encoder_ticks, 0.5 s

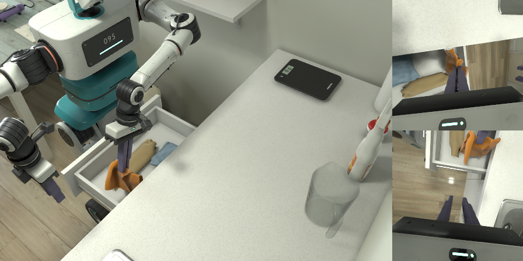R joints 109 87 -93 110 -81 101 -69, 365 -437 995, 3 7 -100, 100 4 3, 30. L joints 99 -12 -99 74 -79 61 -92, 405 -232 934, 5 -37 -93, 4 -93 37, 3. Torso joints 341. Base. Camera 1031 -591 1837, -45 51 -74, 77 64 -3
3287,3041,987,3294,1129,3200,1266,30,3180,1911,922,2893,1150,2737,1001,3,341,0,0,2048

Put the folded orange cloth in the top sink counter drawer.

3286,3042,987,3295,1129,3199,1266,30,3136,1923,887,2918,1100,2671,1016,0,342,0,0,2048
